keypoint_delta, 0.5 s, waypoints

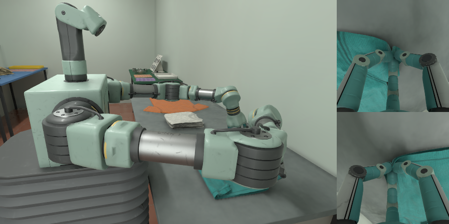R 350 442 577, 24 97 6, -83 17 54, 2, tips 0 -10 143, 8 3 142, -8 3 142. L 366 438 897, 36 93 8, 83 -36 43, 1, tips 0 12 144, 6 -4 142, -6 -3 142. Base. Camera 473, 1 32 95, 100 -2 0

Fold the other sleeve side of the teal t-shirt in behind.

R509502501524491498509498508t500517490i477488483m523489483 L508504502531483510513498500t500480488i479513483m521511483
